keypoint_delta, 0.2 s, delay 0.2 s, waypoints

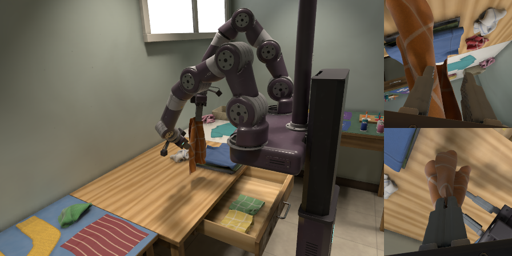R 7 355 1187, -14 99 2, 12 4 -99, 3. L -71 471 1154, 29 62 73, -68 -41 61, 38. Base. Camera 1485, -2 32 95, 100 7 0

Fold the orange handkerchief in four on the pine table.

R500502500500500496500499504 L501499501501500500501500500 B500501500
